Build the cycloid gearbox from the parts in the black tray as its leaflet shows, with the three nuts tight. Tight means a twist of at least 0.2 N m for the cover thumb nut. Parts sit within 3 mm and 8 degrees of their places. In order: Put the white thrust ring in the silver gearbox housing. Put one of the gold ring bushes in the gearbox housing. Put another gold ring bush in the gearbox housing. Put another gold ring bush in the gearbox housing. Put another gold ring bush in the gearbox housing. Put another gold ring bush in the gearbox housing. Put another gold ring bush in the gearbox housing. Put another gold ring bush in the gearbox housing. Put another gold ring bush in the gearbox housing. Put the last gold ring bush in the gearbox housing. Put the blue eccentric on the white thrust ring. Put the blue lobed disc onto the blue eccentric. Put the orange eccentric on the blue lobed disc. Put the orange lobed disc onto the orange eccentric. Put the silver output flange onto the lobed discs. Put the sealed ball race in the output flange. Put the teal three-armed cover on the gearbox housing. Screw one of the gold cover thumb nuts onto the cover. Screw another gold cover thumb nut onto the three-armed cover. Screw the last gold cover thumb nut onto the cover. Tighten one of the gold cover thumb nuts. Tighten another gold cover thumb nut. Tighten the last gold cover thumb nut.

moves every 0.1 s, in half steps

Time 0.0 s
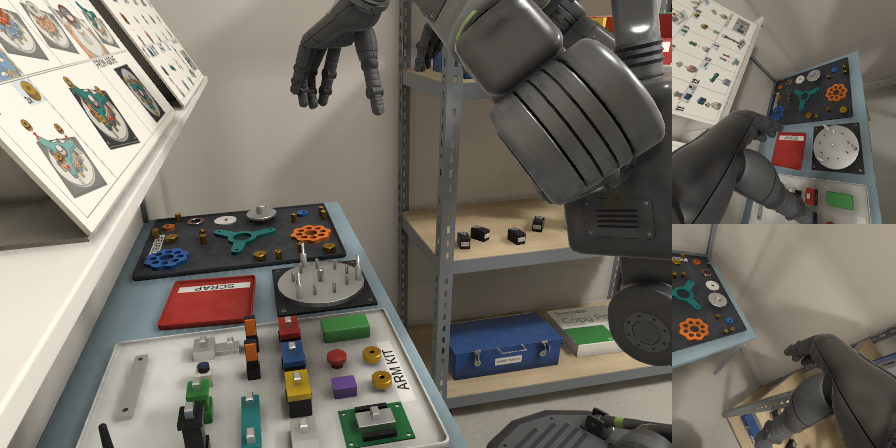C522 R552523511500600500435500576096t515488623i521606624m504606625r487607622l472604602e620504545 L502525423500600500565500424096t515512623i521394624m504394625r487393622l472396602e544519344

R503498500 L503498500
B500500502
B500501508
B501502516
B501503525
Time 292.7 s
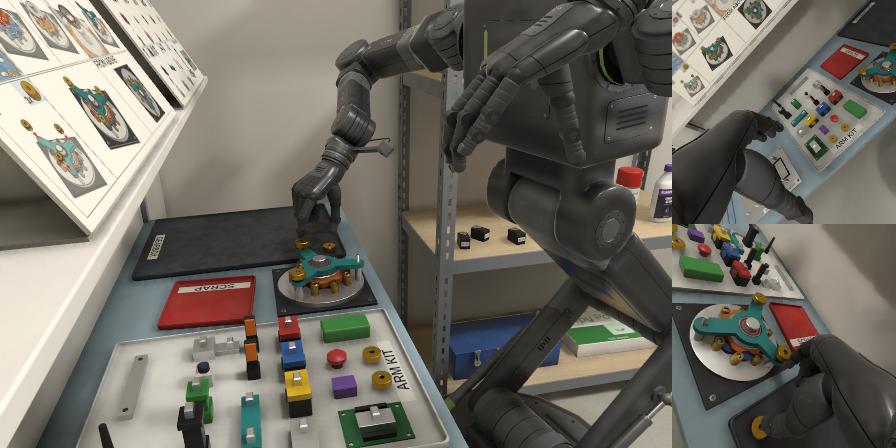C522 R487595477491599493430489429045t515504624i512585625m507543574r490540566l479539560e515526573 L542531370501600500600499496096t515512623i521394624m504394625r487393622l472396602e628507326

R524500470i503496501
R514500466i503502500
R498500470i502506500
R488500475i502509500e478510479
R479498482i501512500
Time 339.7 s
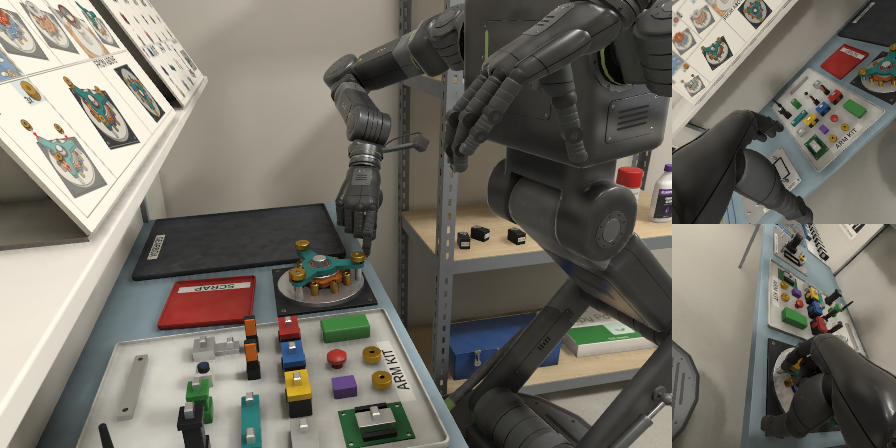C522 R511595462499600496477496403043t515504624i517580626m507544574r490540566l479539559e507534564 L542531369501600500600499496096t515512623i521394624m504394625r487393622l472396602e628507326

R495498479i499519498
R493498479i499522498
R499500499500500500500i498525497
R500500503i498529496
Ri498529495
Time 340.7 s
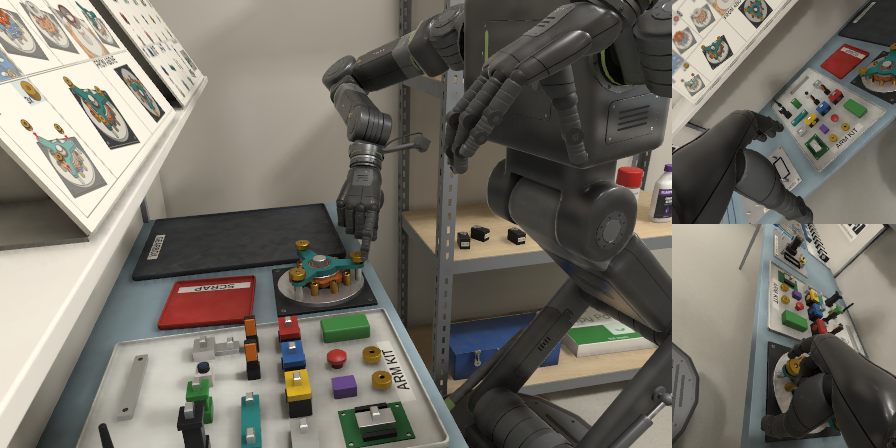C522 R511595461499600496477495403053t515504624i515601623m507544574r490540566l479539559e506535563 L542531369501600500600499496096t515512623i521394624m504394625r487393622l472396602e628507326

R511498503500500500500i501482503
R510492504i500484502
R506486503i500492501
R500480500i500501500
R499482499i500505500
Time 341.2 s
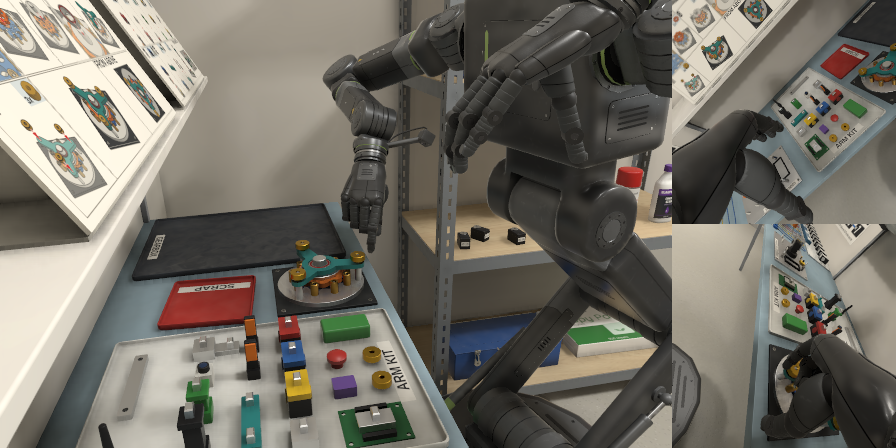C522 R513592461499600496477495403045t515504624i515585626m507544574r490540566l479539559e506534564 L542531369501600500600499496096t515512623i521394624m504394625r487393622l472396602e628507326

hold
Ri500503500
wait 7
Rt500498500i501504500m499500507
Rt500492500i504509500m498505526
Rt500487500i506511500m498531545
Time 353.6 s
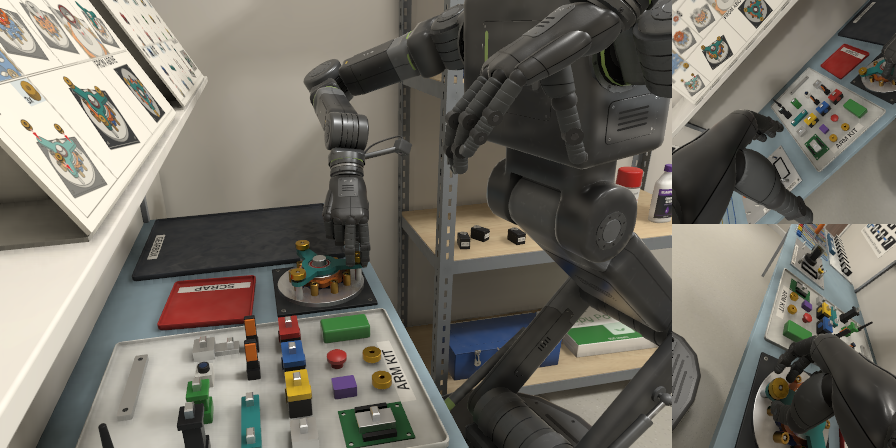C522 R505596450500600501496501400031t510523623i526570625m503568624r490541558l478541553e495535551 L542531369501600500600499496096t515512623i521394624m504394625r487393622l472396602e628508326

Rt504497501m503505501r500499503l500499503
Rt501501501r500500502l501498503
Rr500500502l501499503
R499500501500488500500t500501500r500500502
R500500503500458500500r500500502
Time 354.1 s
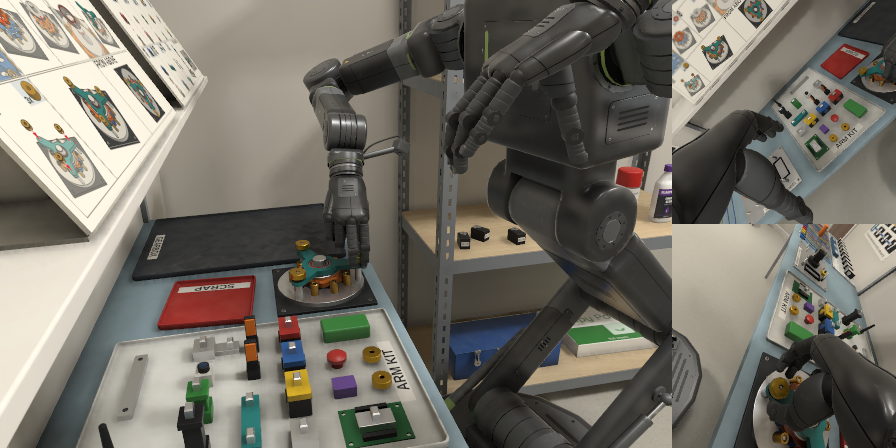C522 R505596450500600501502501400037t514521624i524573625m506573625r490541563l479539559e495535551 L542531369501600500600499496096t515512623i521394624m504394625r487393622l472396602e628508326

R500498503500432500500r500500502l500500501
R501498501499422499500r500500502
R500498500499430499500
R500498500499458499500
hold
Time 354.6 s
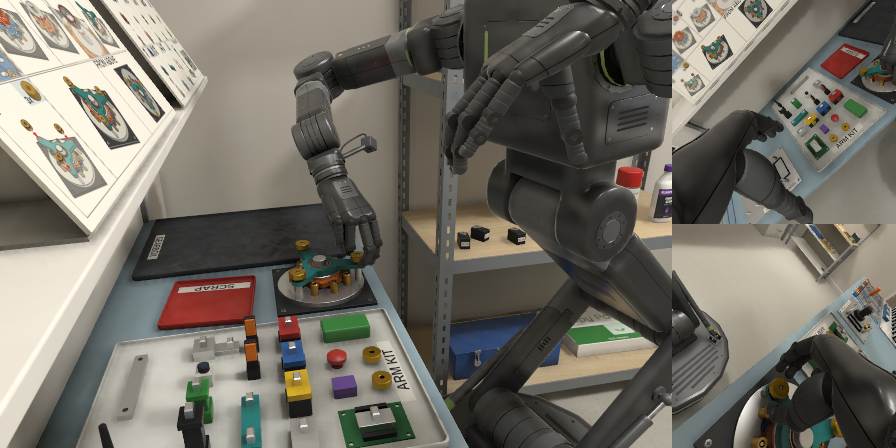C522 R505596450500600500551500414037t514521624i524573625m506573625r490541565l479539559e490530545 L542531369501600500600499496096t515512623i521394624m504394625r487393622l472396602e628508326

hold
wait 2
Rt501501500m500499500
Rt501505500i499496500m500495500
hold
Rt500504500m500495500
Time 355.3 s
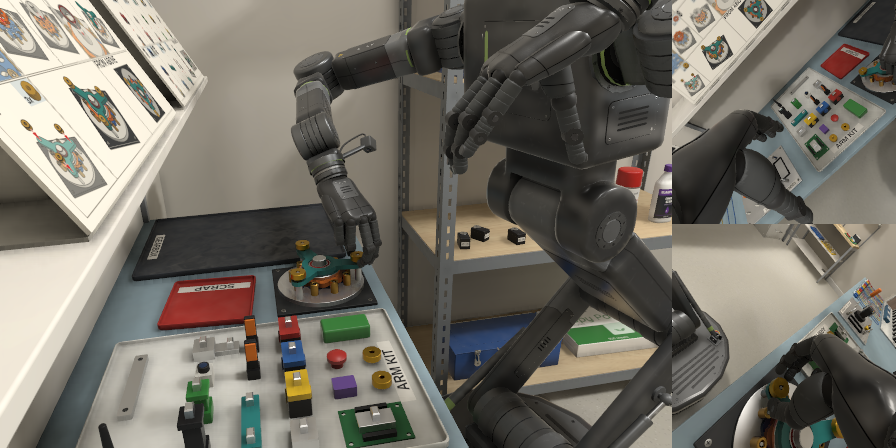C522 R505596451500600500551500414029t515525624i523570625m506569625r490541566l479539559e490530545 L542531369501600500600499496096t515512623i521394624m504394625r487393622l472396602e628508326

Rt500503500i500497500m500495500
Rt500503500i500497500m500495500
Rt500504500i500497500m500495500
Rt500499500i500497500m500495500
Ri500497501m501500500
Ri500497501m500501500
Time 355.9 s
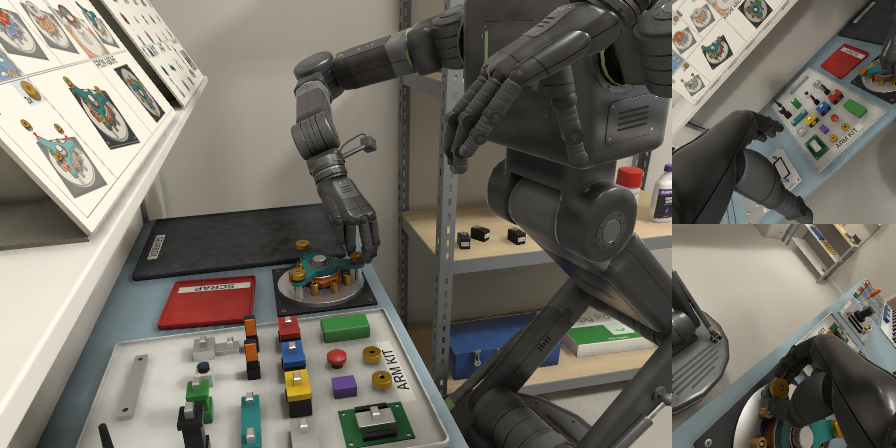C522 R505596450500600500551500414023t515525624i523565625m506563626r490541566l479539559e490530545 L542531369501600500600499496096t515512623i521394624m504394625r487393622l472396602e628508326

Ri500495500
Ri500493500
Rt500505499i500496499m500497499
Rt501518495i499491496m500491496r500500498l500501498
R499500501500506500500t502522493i498489495m499489495r500500497l501500497
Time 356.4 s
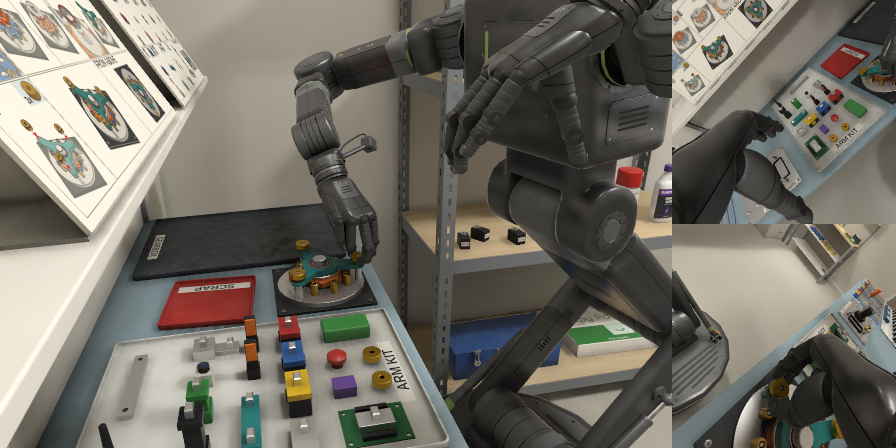C522 R505596450500600500551500414020t515527624i524561626m506562625r490541565l479539559e490530545 L542531369501600500600499496096t515512623i521394624m504394625r487393622l472396602e628508326

R500498503500520500500t502525492i498488495m499489495l501500497
R500498503500534500500t503528490i497486495m499487494r500500497l501500498
R500498503500540500500t505532487i497484494m500484493r500500497l500500498
R499498501500542500500t508536484i496482492m499482491l500500498
R500498500501542501500t510539481i496480491m499479489r499500497l500500498
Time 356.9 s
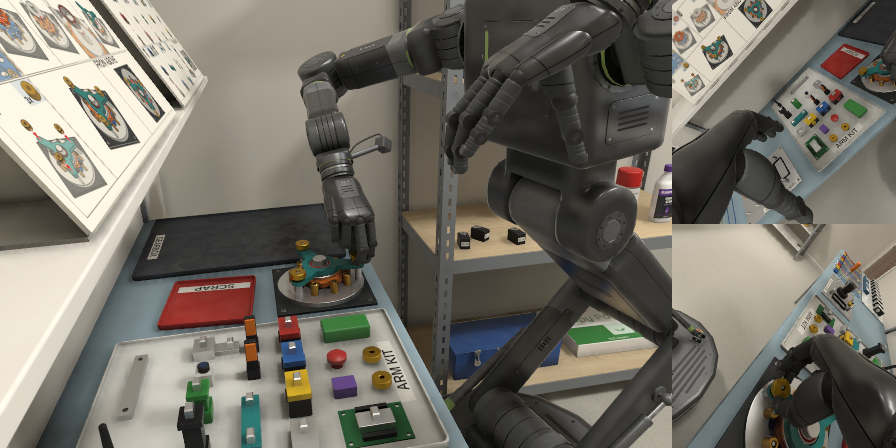C522 R506596451500600501526500404017t510529623i524560625m506563625r491540560l479539555e492531549 L542531369501600500600499496096t515512623i521394624m504394625r487393622l472396602e628508326

R499498501500542500500t512541480i496480491m499478489l500501498
R499498501500542500500m498478488r500501497l500501498
R499498501500536500500t514541479m496477488l500501498
R497498500499522501500
Rt513540479i496483492m498475487r500501499l500501499
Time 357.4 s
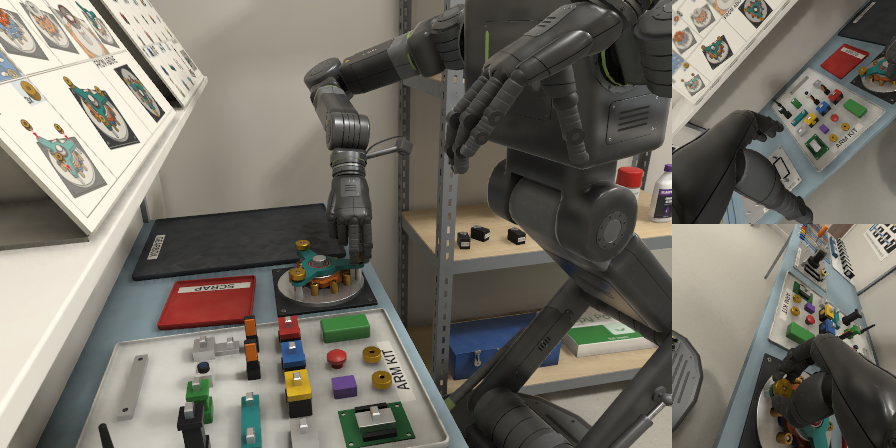C522 R506596451500600500497500400015t512530623i524558624m501562625r490541557l478541552e495535551 L542531369501600500600499496096t515512623i521394624m504394625r487393622l472396602e628508326

Ri496482492m504479489
hold
R494498500501502501500t509539480i497480491r499501499
R494498500501512501500
R494498500500524500500t506538480m506480489
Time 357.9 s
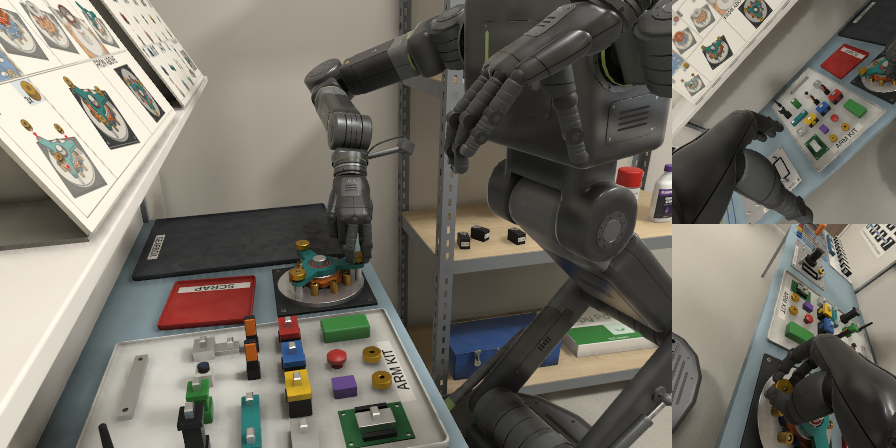C522 R507596450500600500494500400000t527546618i523555624m499561624r490543556l478541551e496535551 L542531369501600500600499496096t515512623i521394624m504394625r487393622l472396602e628508326

R490498504501532501500t494524486i496483492m506479490
R492498509501532501500t494520489i496481492m505479490e506512500
R490500510501524501500
Ri501477490m502480489
Rt496516490i497474488m501480489
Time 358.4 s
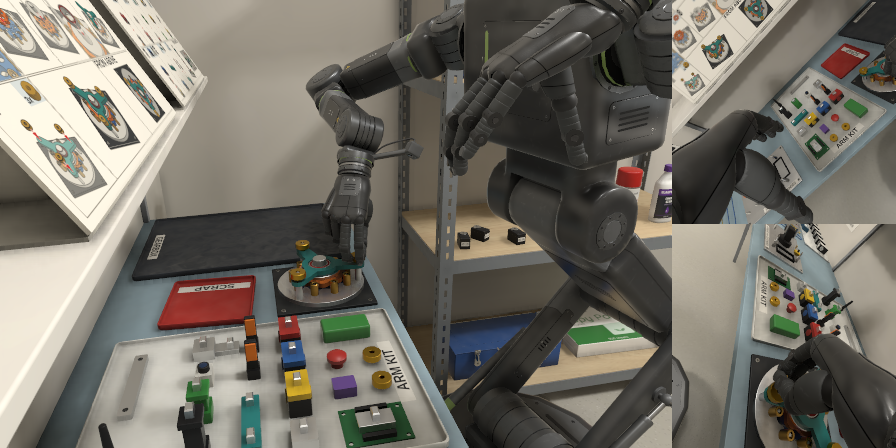C522 R505595449499600499473499404000t526556614i523559626m504554624r490543556l478542551e497538551 L542531368501600500600499496096t515512623i521394624m504394625r487393622l472396602e627508325

R503498503500500500500
Ri495473488m499481489
Rt495517490m498481489
Rt495518489i495472487m498482489
Rt495519489i494471487m498482489
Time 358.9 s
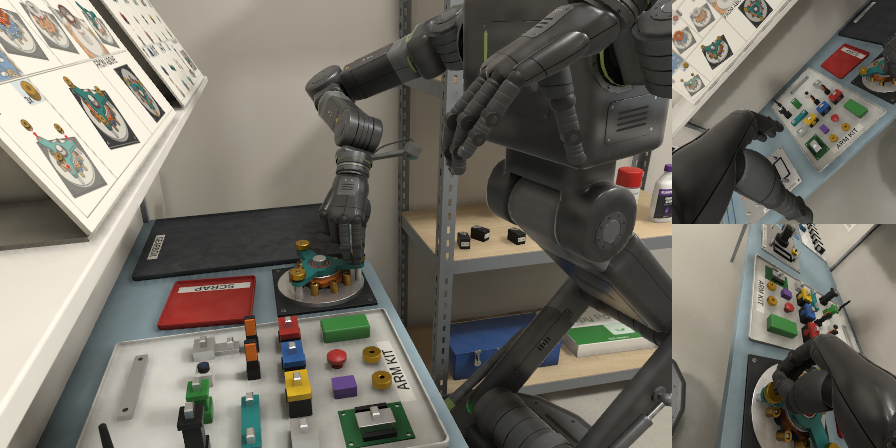C522 R504595449498600499473498404000t526555616i523560627m506552624r490543556l478541551e497539550 L542531369501600500600499496096t515512623i521394624m504394625r487393622l472396602e627508326

Rt496519488m498481488
R509496506t496520487i494470486
R507494504
R507488504
R507482504i493470486
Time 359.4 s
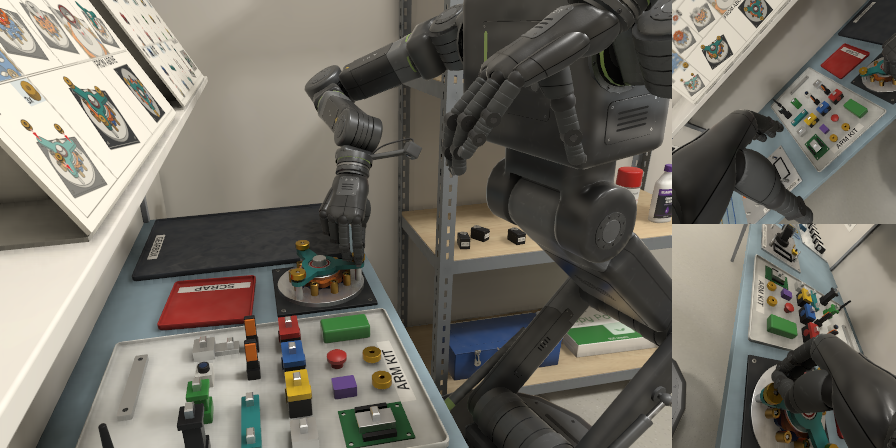C522 R503594449498600499473498404000t526555616i525559627m506548623r490543556l478541551e496538550 L542531369501600500600499496096t515512623i521394624m504394625r487393622l472396602e628508326

R503498503500500500500m499484489
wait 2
Rm499489492
hold
Rt498520487
R507496507t496514492i495475489m499494495r500500501l500500501
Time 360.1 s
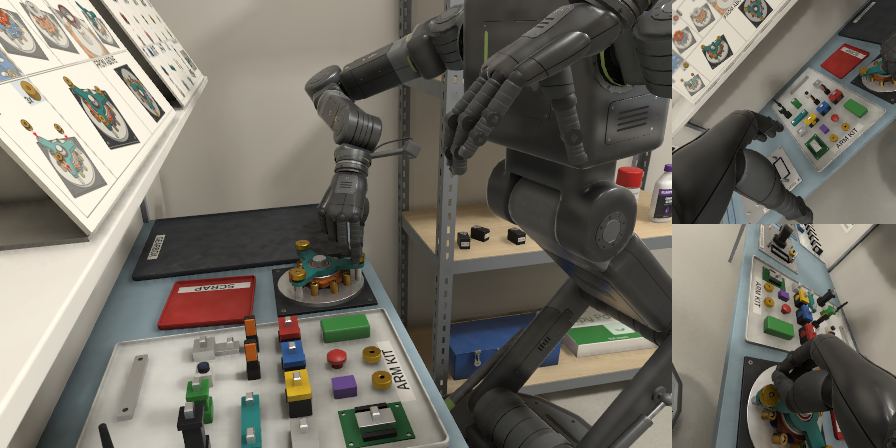C522 R503594448497600498473498404000t526555617i524559627m505544621r490543556l478541551e496538550 L542531369501600500600499496096t515512623i521394624m504394625r487393622l472396602e628508326

R507486507t492493503i499494497m500510502r500499504l501498503
R502480510501504499500t489471507i500509498m501519503r500498508l501498505
R489480514501512499500t489468507i501514499m500526504r500499505
R473488522501524499500i500514500m500520503
R462496527500532497500t498489501m500510501r500500502l500500502
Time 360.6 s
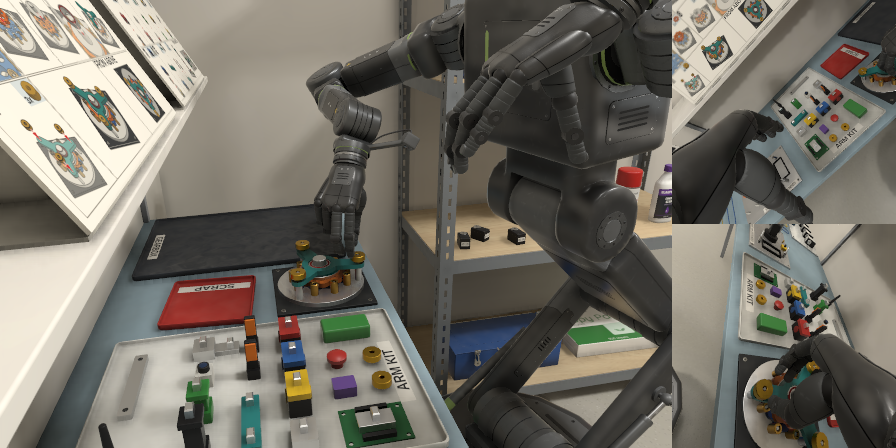C522 R501591451498600499464499407031t516524624i524571626m506570625r490541562l479539556e497537552 L542531369501600500600499496096t515512623i521394624m504394625r487393622l472396602e628508326

R457500533500536497500
R452500535501538499500r500500502l500500502
R455500535501538499500r500500502l500500502
R455500532501538499500
R457500533501538499500r500499501l501500501
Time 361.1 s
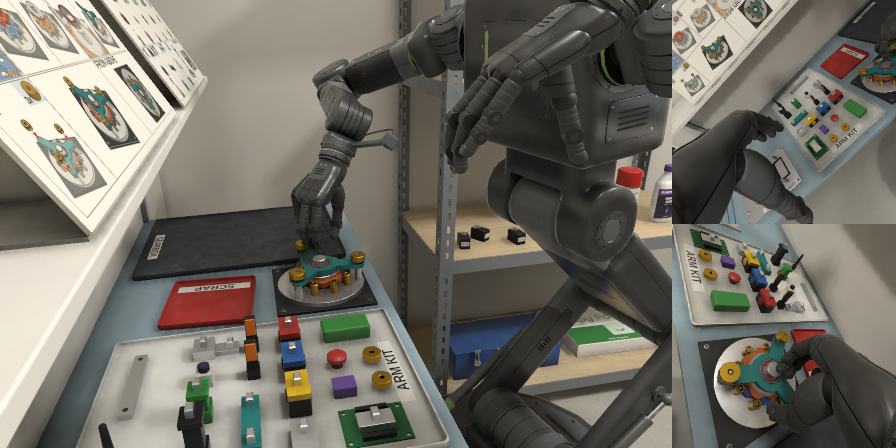C522 R491591458500600500439500421037t515521624i523573626m506573625r490541565l478539559e500536557 L542531369501600500600499496096t515512623i521394624m504394625r487393622l472396602e628508326

R454498533501538499500
R459502530501534499500
R466510523500528500500
R479522516501518501500
R490530507e500506497
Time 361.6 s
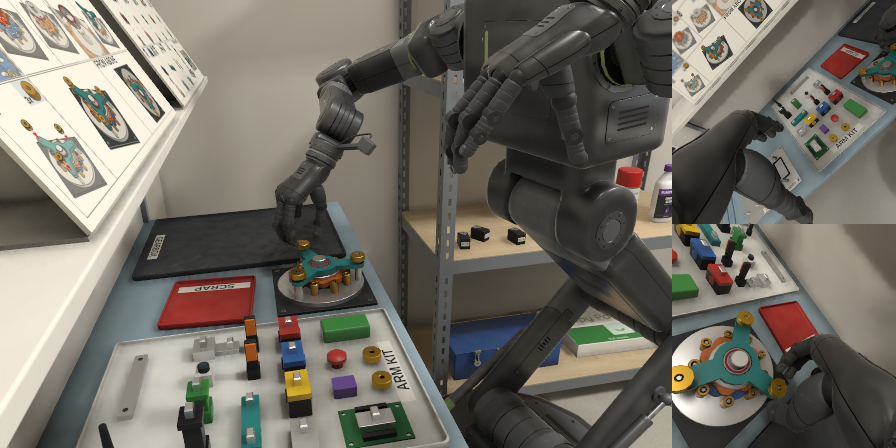C522 R481593466501600500418501443037t515520624i523573626m506573625r490540566l479539559e502536559 L542531369501600500600499496096t515512623i521394624m504394625r487393622l472396602e628508326

R497526503500502500500
hold
hold
R500500500
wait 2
R497498497
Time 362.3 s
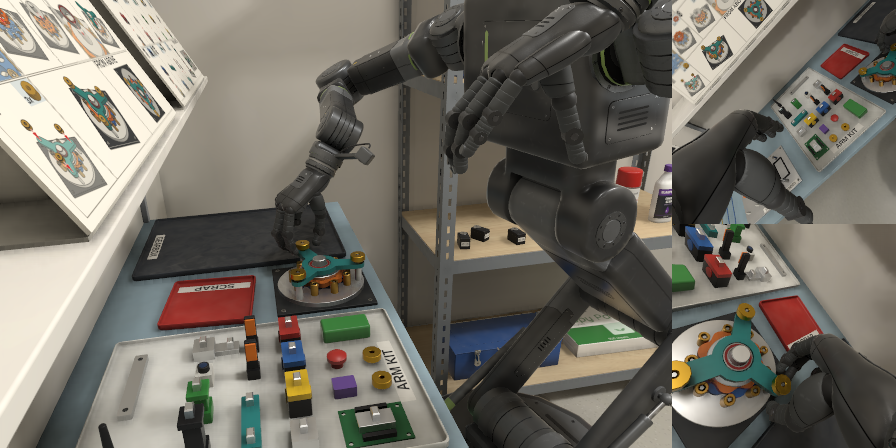C522 R481596466501600500418501443037t515520624i523573626m506573625r490540566l479539559e502536559 L542531369501600500600499496096t515512623i521394624m504394625r487393622l472396602e628508326

R494496494
hold
hold
R499498501
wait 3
Rt500505500i500495500m500495500
hold
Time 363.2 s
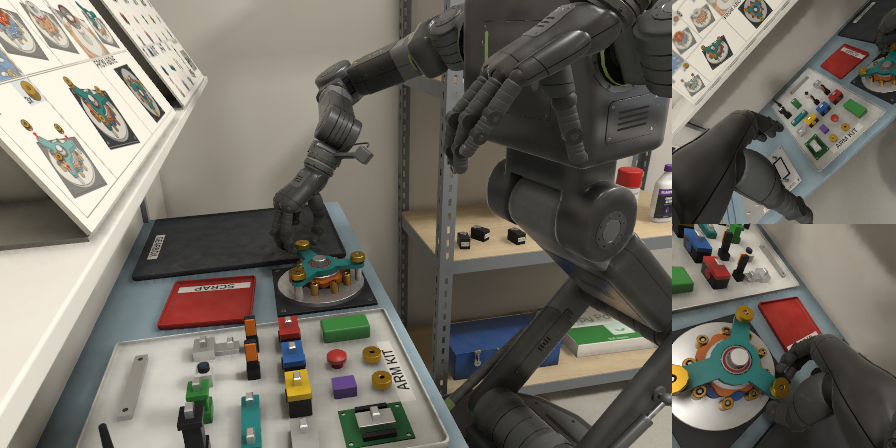C522 R480596466501600500418501443035t515522624i523572626m506571625r490540566l479539559e502536558 L542531369501600500600499496096t515512623i521394624m504394625r487393622l472396602e628508326

Rt500505500i500494500m500495500
Rt500504500i500494500m500495500
Rt500504500i500494500m500495500
Rt500504500i500494500m500495500
Rt500501500i500498500m500499500
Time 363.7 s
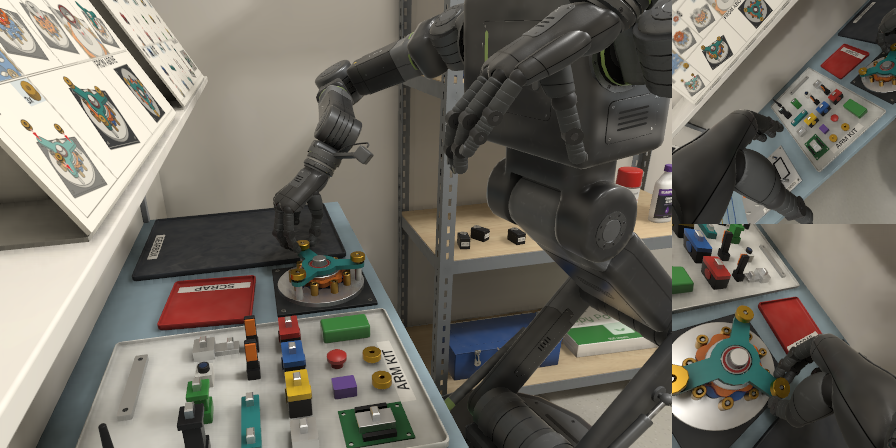C522 R480596465501600500418501443022t515527625i524563626m506564626r490540566l479539559e502536558 L542531369501600500600499496096t515512623i521394624m504394625r487393622l472396602e628508326

Rt501517495i499492497m499492497r500500499l500500499
Rt503533486i497484493m499485492r500500497l500500497
Rt504538482i497481492m499482491
Rt503530487i498485494m500486493r500500497l501500497
Rt503530488r500500497
Rt502529488l501501498
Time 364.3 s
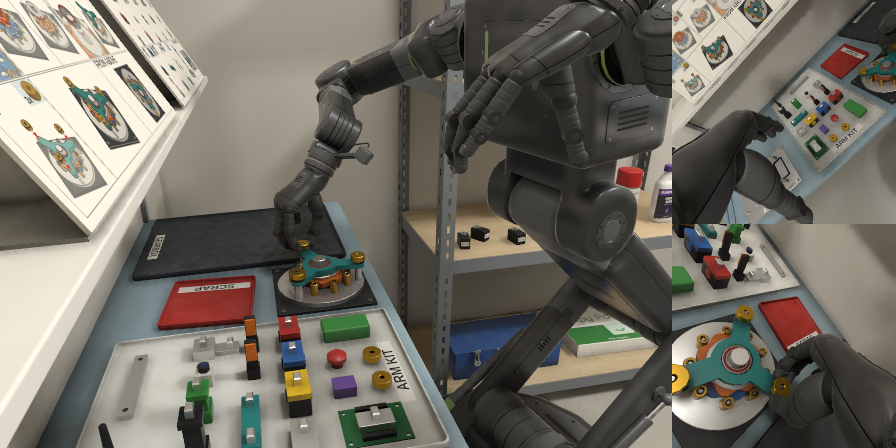C522 R480596466501600500418501443018t516530624i524561625m506563625r490540562l479539556e502536558 L542531369501600500600499496096t515512623i521394624m504394625r487393622l472396602e628508326

Rr500500497l500500498
hold
R497498500500502500500i497486495r500501497l500500498
R497498500500516500500
R497498500500532500500
R499498499500540500500t503534485i496484494m499484493r500501499l500501499
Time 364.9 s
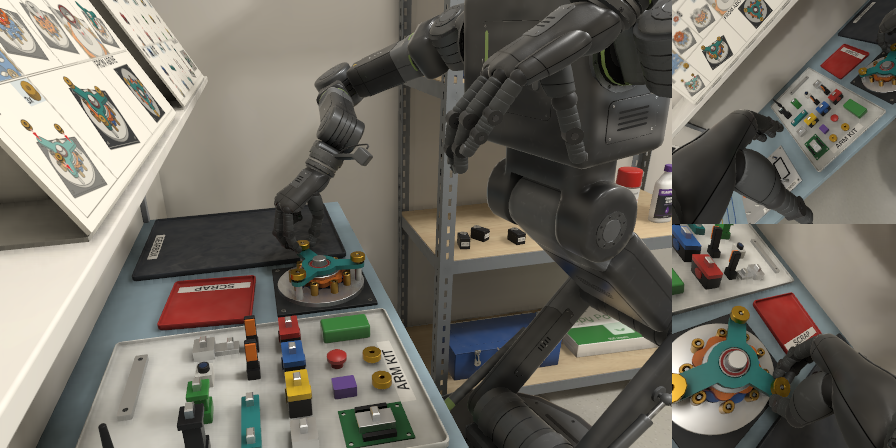C522 R480596466501600500414501449018t515529624i525561625m507563625r490541558l479540553e501538556 L542531369501600500600499496096t515512623i521394624m504394625r487393622l472396602e628508326

R499498499500542500500t505538482i496481492m498482491r500501499
R497498500501542501500t508541479i496480492m498479490r500501499l500501499
R499498501503542500500r500501499l500501499
R497498503503542500500
R497498503500540500500i497479491r499501499e488520463
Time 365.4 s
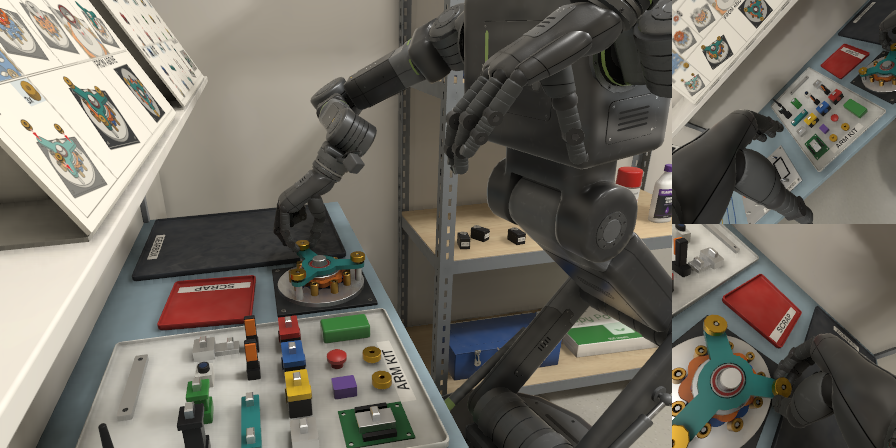C522 R480596465501600501401501486017t511530623i523561625m504563625r490542556l478542551e499546548 L542531369501600500600499496096t515512623i521394624m504394625r487393622l472396602e628508326

R497498503500526500500
hold
Rt512541479r500501500
hold
hold
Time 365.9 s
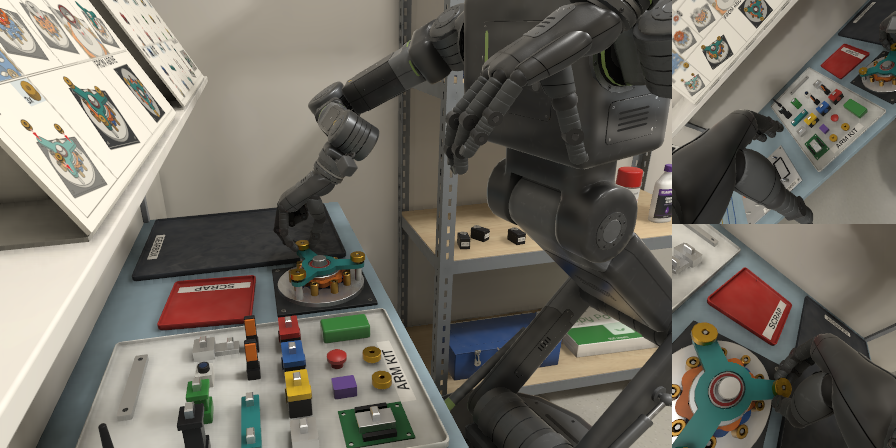C522 R480596465501600500400501497017t511530623i522561625m504563625r490543556l478542551e498547545 L542531369501600500600499496096t515512623i521394624m504394625r487393622l472396602e628508326

R499498504500514500500
R499498504500526500500
R500498503501532499500
R500498503503532500500
R500498503503532500500
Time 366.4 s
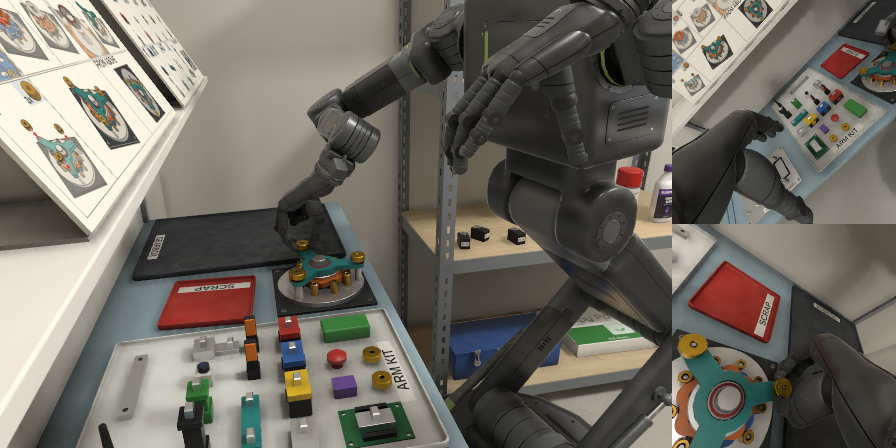C522 R480596465501600500401501516017t510530623i522561625m504563625r490543556l478542551e497551540 L542531369501600500600499496096t515512623i521394624m504394625r487393622l472396602e628508326

R500498503500532500500t513541478m501480489
R501498504500524500500
R500498506500518500500
R500498503501514499500
R500498503501512499500t515540479i498477490m505483492e490492487
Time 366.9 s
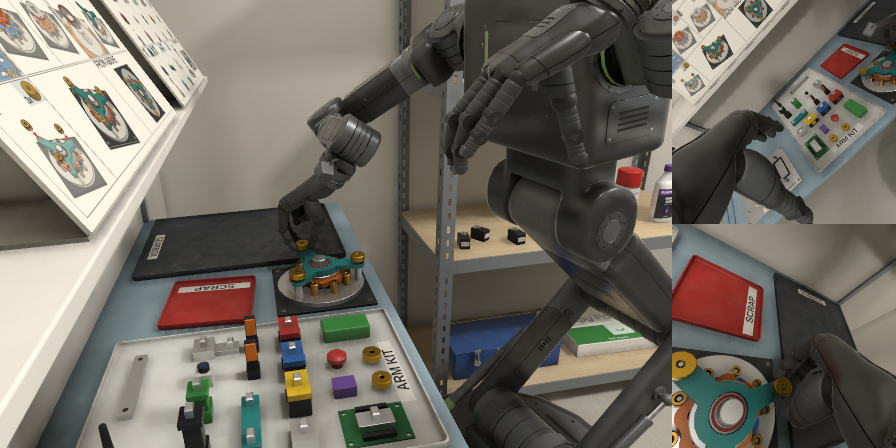C522 R480596465501600500406500534015t509531623i522562625m500561623r490543556l478542551e497555535 L542531369501600500600499496096t515512623i521394624m504394625r487393622l472396602e628508326

R500500503500498500500e501498504
Re506502508
hold
Ri494477489m504483491
hold
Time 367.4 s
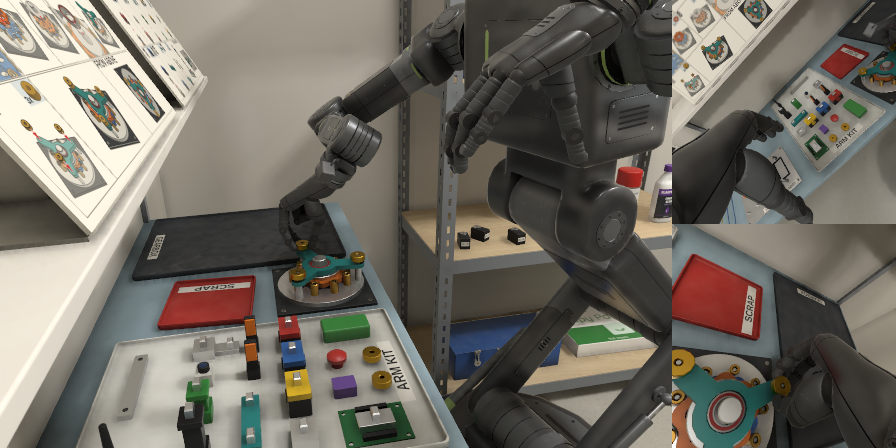C522 R480596466500600501406500533014t512531623i527560625m503561624r490543556l478542551e497554535 L542531369501600500600499496096t515512623i521394624m504394625r487393622l472396602e628507326

R497498497497504500500i492477488
R498498490497514500500i489477488e481486482
R497498489499526499500e454452467
R498500490500532500500e443430458
R498498490500530500500t514541478i496474488m498483492e453436460
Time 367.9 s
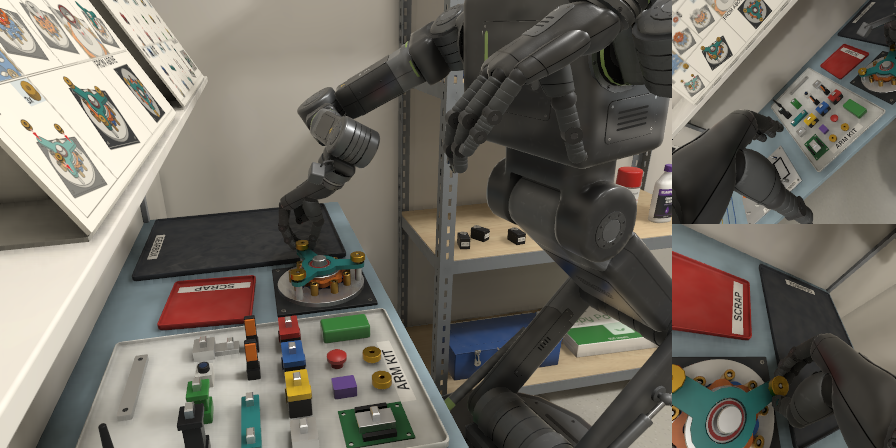C522 R480596466500600501410500545016t512530623i523563625m508561624r490543556l478542551e491546531 L542531369501600500600499496096t515512623i521394624m504394625r487393622l472396602e628508326

R497498492499520499500i497475489e474464475
hold
R497498492t517541478i494474488
Ri488476487m497482491
R499500499500500500500
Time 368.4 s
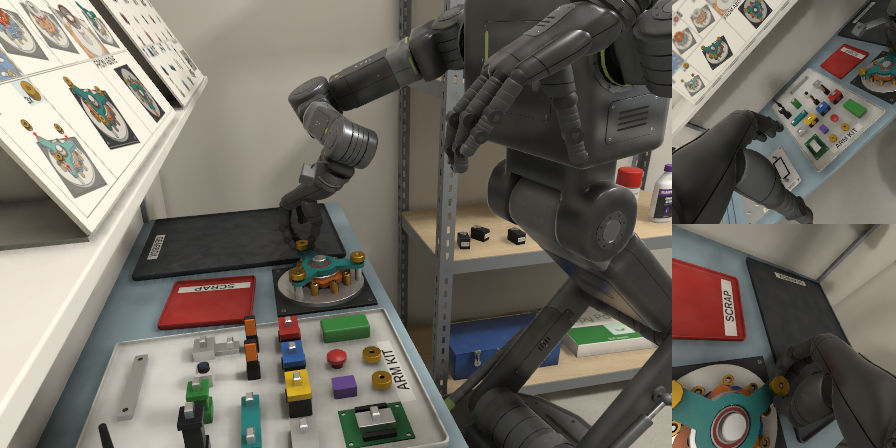C522 R480596466501600501416500555015t510531623i525562625m506561624r490543556l478542551e487542528 L542531369501600500600499496096t515512623i521394624m504394625r487393622l472396602e628508326

Rt519541477i495474488
hold
Ri494472487m503490495
hold
Rt515535484i496476490m502492496
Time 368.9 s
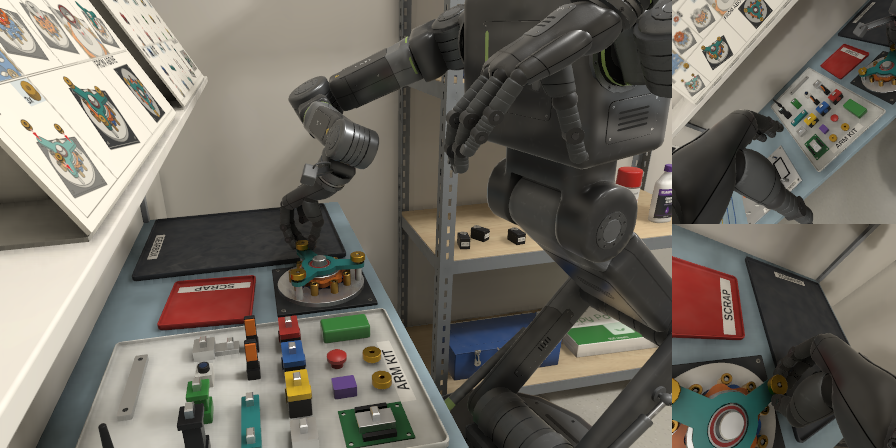C522 R481596467500600501416500554014t513531623i524564626m505556622r490543556l478542551e488542529 L542531369501600500600499496096t515512623i521394624m504394625r487393622l472396602e628508326

Rt505514496i498490497m499497498
Rt498500500i499500500m497500500
Rt499499500i498501500m498501500
Rt500499500i499502500m499501500
Rt501499500i500502500m500502500
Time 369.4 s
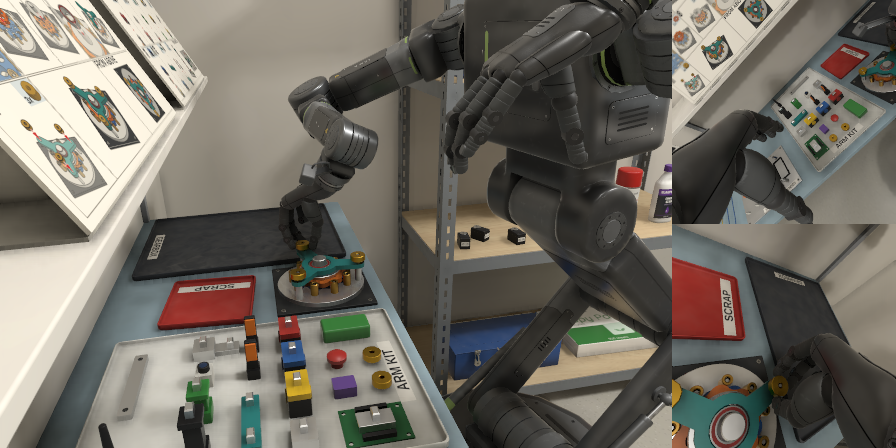C522 R480596466500600501416500555018t511528624i525565626m503558623r490543556l478542551e488542528 L542531369501600500600499496096t515512623i521394624m504394625r487393622l472396602e628508326

Rt502495499i500505499m500506500r500499501l500500501
Rt503490500i499508499m501514501r500498503l500498504
Rt504492501i499506500m501516502r500497504l500499503
Rt502496501m503509502r500499506l501499505
Rt501500500m503501501
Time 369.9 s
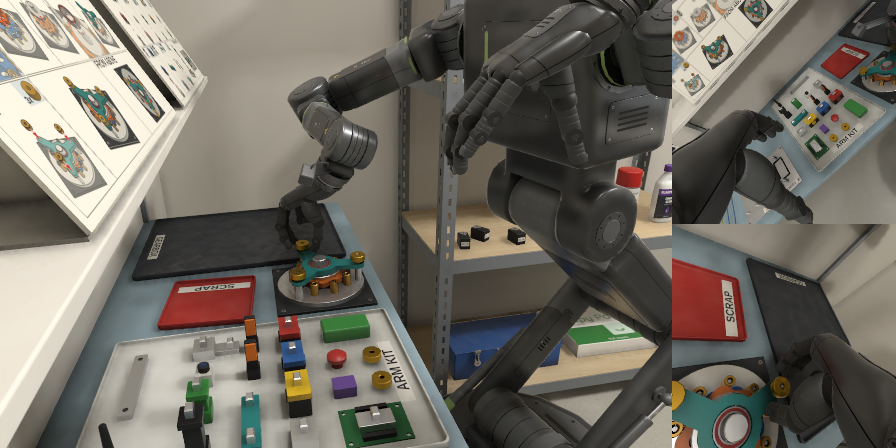C522 R480596466500600501416500555039t514520624i524573626m504575625r490540561l478540555e487542528 L542531369501600500600499496096t515512623i521394624m504394625r487393622l472396602e628508326

R499498499t501501500r500499503l500500503
R496498496497496500500r500500502l500500502e493484499
R496498496497468500500r500500502e489462517
R497498500499434501500r500500502
R500498503500416500500l501499501
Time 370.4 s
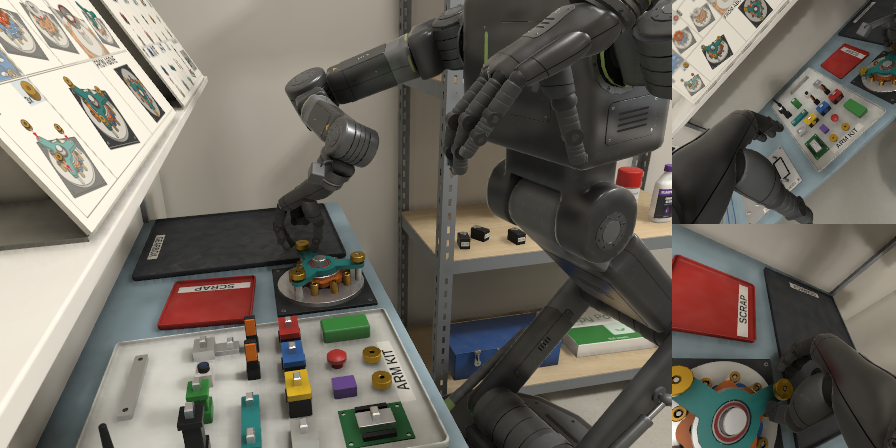C522 R479596465500600500407500536037t515520624i524573626m506573625r490540565l478540559e486536532 L542531369501600500600499496096t515512623i521394624m504394625r487393622l472396602e627508326

R501498504500410500500
R500498503499408501500
R500498500497412500500
R500496500497440500500
hold
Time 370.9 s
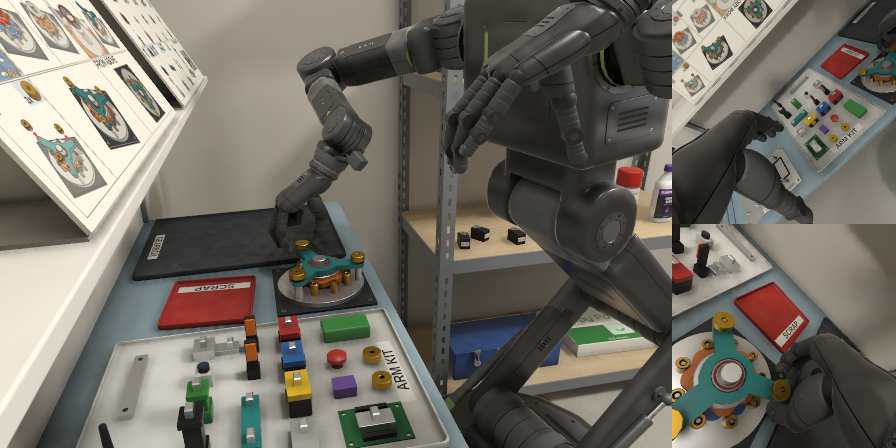C522 R479596465500600500406500466037t515520624i524573626m506573625r490540566l479539559e492528550 L542531369501600500600499496096t515512623i521394624m504394625r487393622l472396602e627508326

R500498500500494500500
hold
hold
hold
R501500504
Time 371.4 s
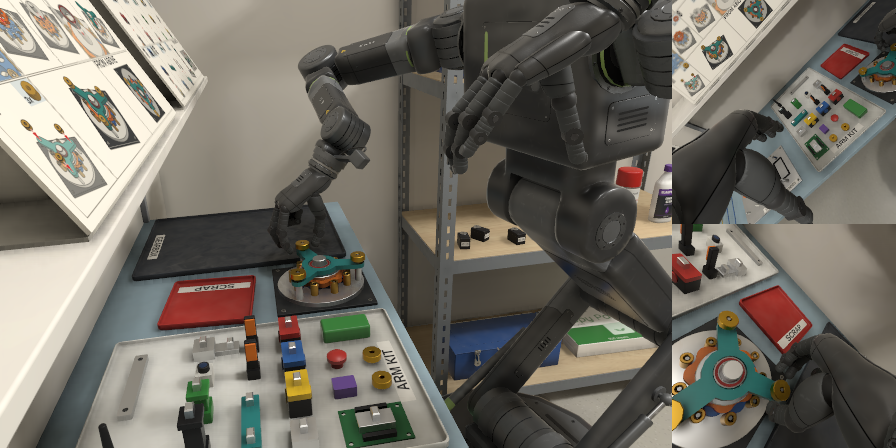C522 R479595465500600500407500463037t515520624i524573626m506573625r490540566l479539559e493527551 L542531369501600500600499496096t515512623i521394624m504394625r487393622l472396602e627508326

R503502506
R501502504
hold
hold
Rt500504500i500494499m500495500
hold
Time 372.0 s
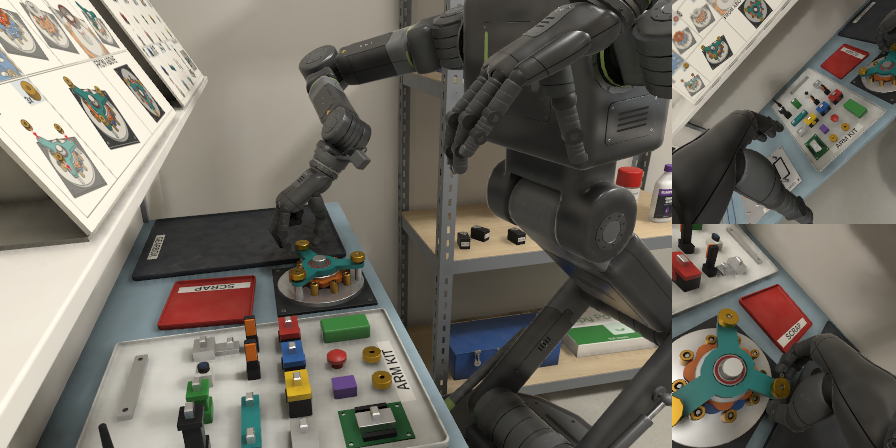C522 R480596465500600500407500463032t515522624i524570625m506570625r490540566l479539559e493528551 L542531369501600500600499496096t515512623i521394624m504394625r487393622l472396602e627508326

Rt500504500i500495500m500495500
Rt500503500i500496500m500495500
Rt500503500i500496500m500495500
Rt499503500i500495500m500495500
Rt499504500i500496500m500495500
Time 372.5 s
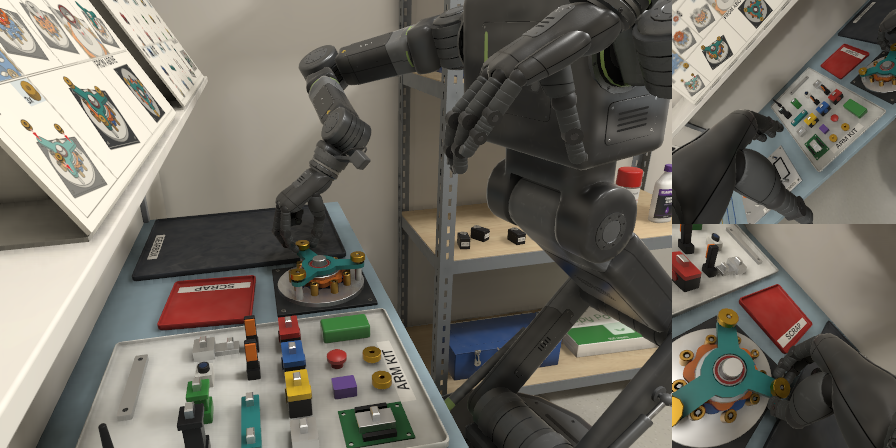C522 R480596465500600500407500464022t515526624i524564625m506564625r490540566l479539559e493528551 L542531369501600500600499496096t515512623i521394624m504394625r487393622l472396602e627508326

Rt500499500i500496500m500501500
Rt501507498i499497499m500496498
Rt502525492i498489496m500488494r500501498l500500498
Rt503533487i497485494m499484492r500500497
Rt503531488r500500497l501500497
Rm499484493r500500497
R499498501500502500500r500500497l501501498
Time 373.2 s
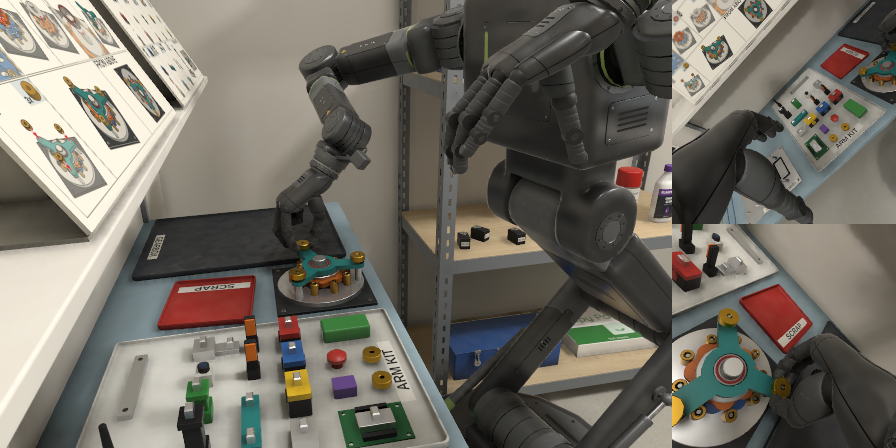C522 R480596465500600500407500463017t515529624i524561625m505562625r490540562l479539556e493528551 L542531369501600500600499496096t515512623i521394624m504394625r487393622l472396602e627508326

R499498501500514500500i498485494r500500497l500500498
R499498501500526500500
R500498500500534500500t505534485i497483494m500482492r500501497l500500498e485512469
R500498500500536500500t507538482i496482493m499480490l500501498
R500498500500536500500t509542478i495480491m498477488r500501498l500501498
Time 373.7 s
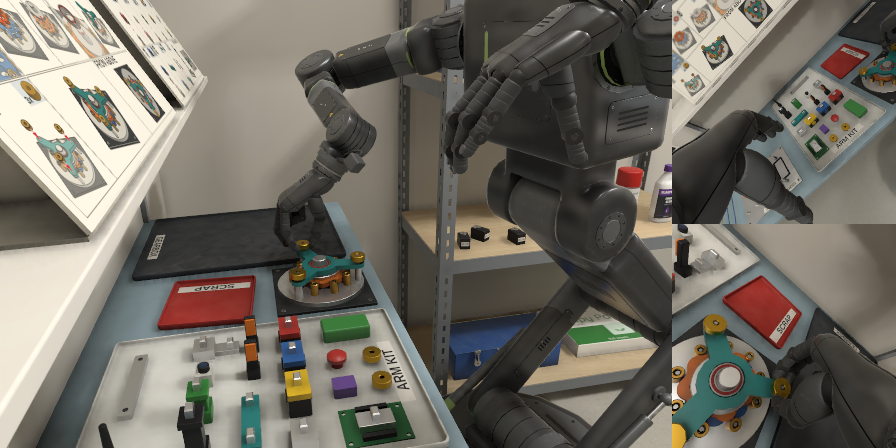C522 R480596465500600500401500484017t511529624i525560625m505563625r490541558l479540553e491530546 L542531369501600500600499496096t515512623i521394624m504394625r487393622l472396602e628508326

R499498501500536500500r500501498
R499498501500534500500t512541479l500501499
R500498503501532499500r499501499l500501499
R503498500501522499500t515543478r499501499l500501499
hold
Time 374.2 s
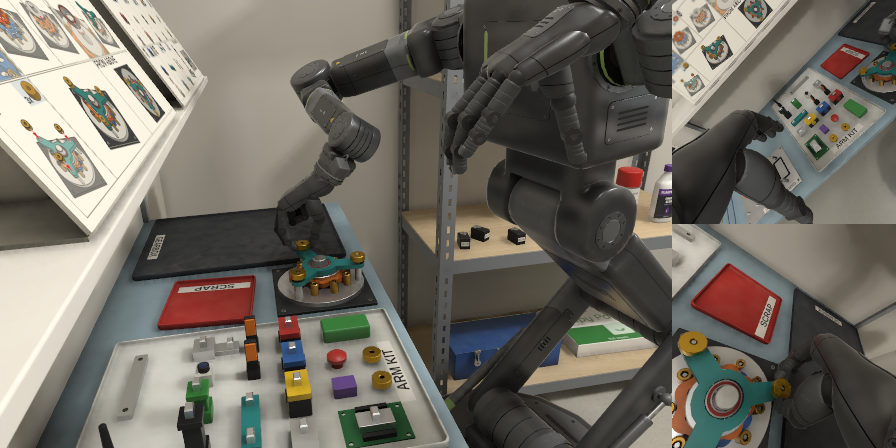C522 R479596465500600500401500511017t507529623i522560625m511563625r490542556l478541551e489534539 L542531369501600500600499496096t515512623i521394624m504394625r487393622l472396602e628508326

Rt518542478m494476487r500501499
hold
hold
Rt510524492i500489496m497487494
Rt494500499i501500500m501499500
